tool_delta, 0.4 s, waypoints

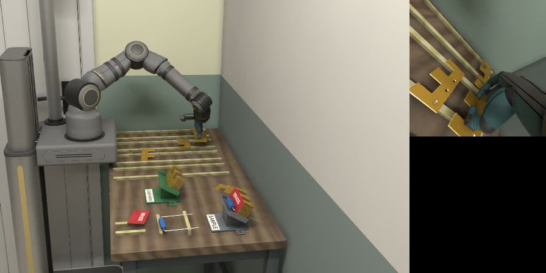R 2 736 1917, 7 100 1, -5 -1 100, 10, tips 14 23 91, 15 54 92, 6 38 53. Base. Camera 1626, 1 36 93, 100 -3 0

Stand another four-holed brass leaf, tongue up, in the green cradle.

R481424480493482558490t500507497i501493497m500500500 B500500500
